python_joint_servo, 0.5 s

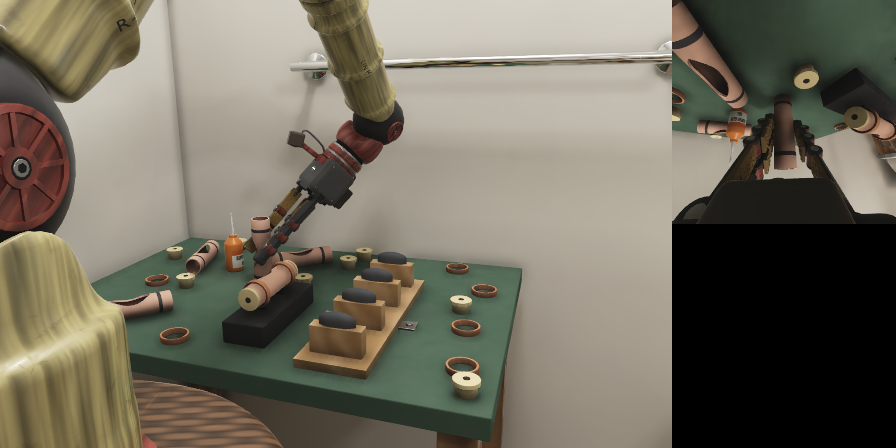R joints 23 46 21 63 35 81 38, 657 -92 62, -16 69 -71, -97 -23 1, 30. Torso joints 149. Camera -233 -183 336, 97 -3 -26, -4 -100 -2
arm.servo_j([0.399, 0.806, 0.371, 1.108, 0.616, 1.418, 0.667])
arm.gripper.move(0.030)
torso.move(0.149)

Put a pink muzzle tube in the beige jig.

arm.gripper.move(0.021)
